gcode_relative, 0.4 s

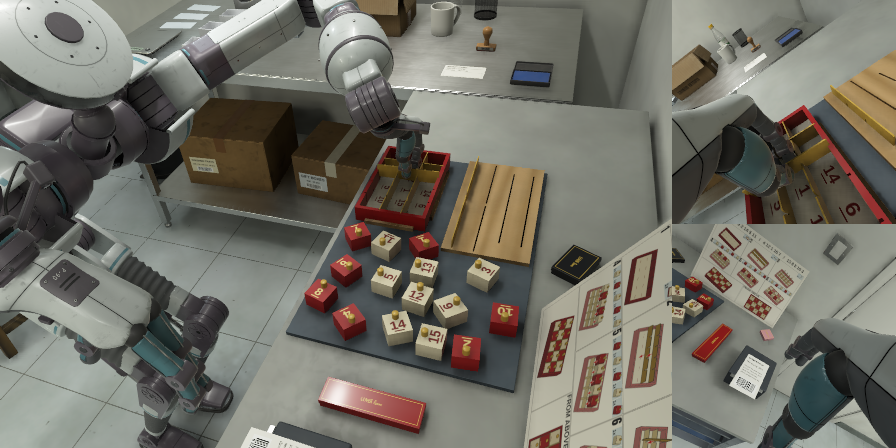R 590 -416 284, -1 0 -100, 100 0 -1, 119, tips 21 -14 152, 30 130 154, 6 130 155. L 681 326 58, 2 2 -100, -4 -100 -2, 0, tips 22 -49 153, 34 -67 154, 10 -66 154. Base. Camera 957 -644 765, -33 69 -65, 93 36 -9

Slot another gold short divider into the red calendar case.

T2 G91 G1 X0.3 Y-0.4 Z-8.9 A0.0 B0.0 C0.0 S0.1
